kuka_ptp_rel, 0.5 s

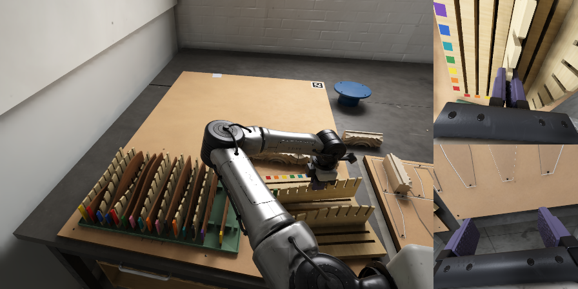R joints 85 76 -72 128 97 -101 52, 379 -360 220, 0 0 -100, 0 -100 0, 94. L joints 94 39 -103 111 -90 76 -3, 481 140 114, 2 -5 -100, -97 -25 0, 6. Torso joints 245. Camera -130 357 756, 75 16 -64, 20 -98 -1

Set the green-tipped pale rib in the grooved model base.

R: PTP_REL {A1 0.35, A2 -0.10, A3 0.24, A4 -0.08, A5 0.42, A6 -0.42, A7 0.09}
L: PTP_REL {A1 -0.39, A2 0.53, A3 -0.95, A4 0.25, A5 -0.71, A6 -0.89, A7 -0.18}
L: GRIP(0.0)
SET_torso({t1 -3.4})
